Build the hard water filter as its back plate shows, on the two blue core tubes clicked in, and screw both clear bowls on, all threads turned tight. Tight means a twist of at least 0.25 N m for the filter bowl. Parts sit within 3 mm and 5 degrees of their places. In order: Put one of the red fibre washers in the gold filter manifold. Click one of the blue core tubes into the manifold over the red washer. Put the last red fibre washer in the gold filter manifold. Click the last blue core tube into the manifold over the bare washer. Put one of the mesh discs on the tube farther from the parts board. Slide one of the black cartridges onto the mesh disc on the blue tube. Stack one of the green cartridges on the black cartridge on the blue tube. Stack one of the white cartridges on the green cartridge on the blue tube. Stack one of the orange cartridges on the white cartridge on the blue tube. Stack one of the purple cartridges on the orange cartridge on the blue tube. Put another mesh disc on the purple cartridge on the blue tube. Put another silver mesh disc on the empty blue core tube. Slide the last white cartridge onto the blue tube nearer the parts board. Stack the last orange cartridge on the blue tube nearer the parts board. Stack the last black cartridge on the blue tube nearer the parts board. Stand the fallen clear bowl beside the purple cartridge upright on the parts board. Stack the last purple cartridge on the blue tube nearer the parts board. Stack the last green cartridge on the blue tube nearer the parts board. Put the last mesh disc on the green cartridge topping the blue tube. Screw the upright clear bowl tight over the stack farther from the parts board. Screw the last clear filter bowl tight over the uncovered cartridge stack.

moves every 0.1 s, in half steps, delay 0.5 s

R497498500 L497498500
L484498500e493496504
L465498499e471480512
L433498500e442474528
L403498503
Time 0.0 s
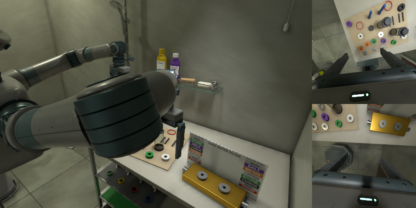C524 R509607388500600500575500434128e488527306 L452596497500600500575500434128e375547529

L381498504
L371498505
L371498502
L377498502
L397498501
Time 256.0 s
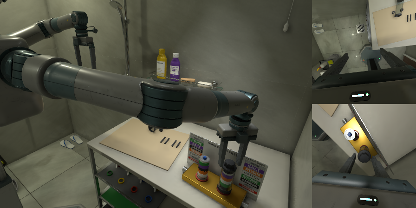C524 R575625386500600500595500530062e505539341 L397559521500600500582500443128e322507558

R497496500500368500500
R497496500500388500500
R497496500500424500500
hold
hold
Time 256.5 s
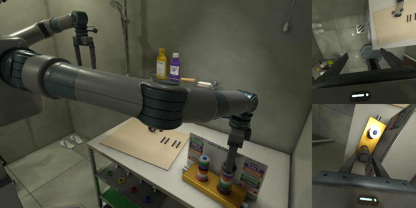C524 R575625386500600500524500597062e505539341 L397559521500600500582500443128e322507558

hold
hold
hold
R497498500501500499460
R497498500501500499460
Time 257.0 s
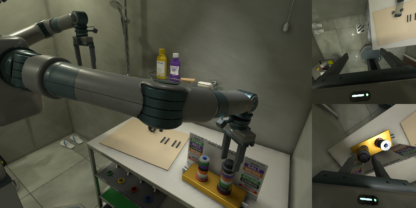C524 R575625386500600500473500596062e505539341 L397559521500600500582500443128e322507558

R497498497500500500460
R497498500500500500490
R497498500500514500490
R497498500500542500490
R497498500500578500500
R497498500500610500500
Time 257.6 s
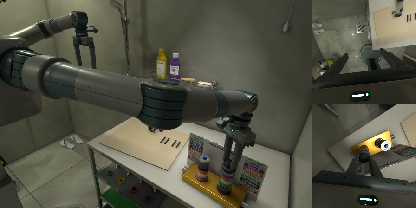C524 R575625386500600500472500596036e505539341 L397559521500600500582500443128e322507558

R497498500500630500500
R496498498500640500500e504494504
R496498498500642500500
R496498498500644500500
R496498498500644500500
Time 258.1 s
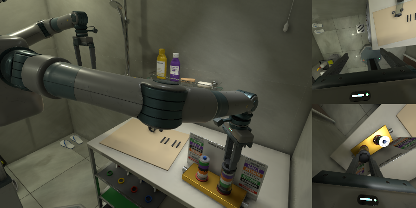C524 R575625386500600500508500600036e505539341 L397559521500600500582500443128e322507558

R496498498500644500500
R496498498500644500500
R495498497500644500500
R495498497500646500500
R495498497500646500500
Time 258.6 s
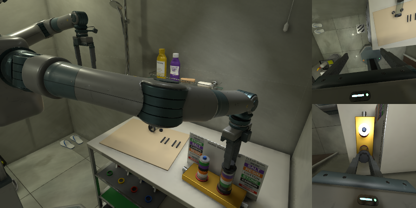C524 R576625387500600500588500547036e505538342 L397559521500600500582500443128e322507558

R495498497500646500500
R493498498500644500500
R493498498500644500500
R493498498500644500500
R493498498500644500500e504494504
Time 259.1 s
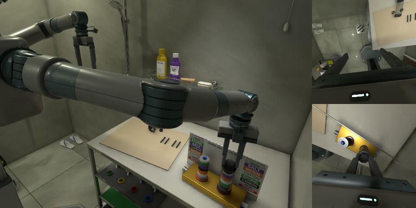C524 R576625387500600500591500458036e505539342 L397559521500600500582500443128e322507558

R493498498500644500500
R492496499500644500500
R492496499500644500500
R492496499500644500500
R492496499500644500500
